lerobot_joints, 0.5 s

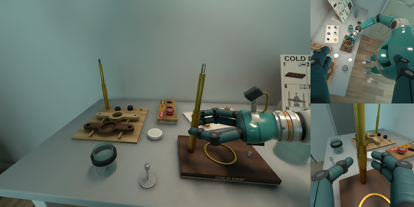R joints 14 58 -25 112 113 -22 24, 451 -159 871, 54 80 -26, 83 -55 1, 37, tips 0 -27 145, 12 26 146, -12 26 147. L joints 112 55 -29 77 -49 107 -101, 380 85 1381, -16 -67 -72, -98 5 17, 126, tips 0 75 145, 12 -74 147, -12 -74 147. Torso joints 468. Base. Head -9 24. Camera 199 -14 1052, 90 -14 -41, -15 -99 0
{"right_j1.pos": 14.5, "right_j2.pos": 57.7, "right_j3.pos": -25.1, "right_j4.pos": 112.4, "right_j5.pos": 113.0, "right_j6.pos": -21.7, "right_j7.pos": 24.0, "right_grip.pos": 29, "right_thumb_x.pos": 0.0, "right_thumb_y.pos": -27.5, "right_thumb_z.pos": 144.9, "right_index_x.pos": 11.5, "right_index_y.pos": 26.1, "right_index_z.pos": 146.1, "right_middle_x.pos": -11.5, "right_middle_y.pos": 26.2, "right_middle_z.pos": 146.7, "left_j1.pos": 111.8, "left_j2.pos": 54.8, "left_j3.pos": -28.7, "left_j4.pos": 77.0, "left_j5.pos": -48.8, "left_j6.pos": 106.8, "left_j7.pos": -100.6, "left_grip.pos": 100, "left_thumb_x.pos": 0.0, "left_thumb_y.pos": 75.1, "left_thumb_z.pos": 145.4, "left_index_x.pos": 11.5, "left_index_y.pos": -74.1, "left_index_z.pos": 146.5, "left_middle_x.pos": -11.5, "left_middle_y.pos": -74.1, "left_middle_z.pos": 146.5, "t1.pos": 468.3, "forward.pos": 0.0, "left.pos": 0.0, "turn_left.pos": 0.0, "pan.pos": -8.6, "tilt.pos": 24.0}

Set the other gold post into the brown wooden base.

{"right_j1.pos": 9.6, "right_j2.pos": 59.8, "right_j3.pos": -19.4, "right_j4.pos": 114.1, "right_j5.pos": 116.5, "right_j6.pos": -25.0, "right_j7.pos": 21.6, "right_grip.pos": 35, "right_thumb_x.pos": 0.0, "right_thumb_y.pos": -31.5, "right_thumb_z.pos": 145.8, "right_index_x.pos": 11.5, "right_index_y.pos": 30.2, "right_index_z.pos": 147.1, "right_middle_x.pos": -11.5, "right_middle_y.pos": 30.3, "right_middle_z.pos": 146.8, "left_j1.pos": 111.8, "left_j2.pos": 54.8, "left_j3.pos": -28.7, "left_j4.pos": 76.9, "left_j5.pos": -48.8, "left_j6.pos": 106.8, "left_j7.pos": -100.6, "left_grip.pos": 100, "left_thumb_x.pos": 0.0, "left_thumb_y.pos": 75.2, "left_thumb_z.pos": 145.4, "left_index_x.pos": 11.5, "left_index_y.pos": -74.1, "left_index_z.pos": 146.5, "left_middle_x.pos": -11.5, "left_middle_y.pos": -74.1, "left_middle_z.pos": 146.5, "t1.pos": 468.3, "forward.pos": -0.2, "left.pos": 0.1, "turn_left.pos": 0.0, "pan.pos": -8.6, "tilt.pos": 24.0}
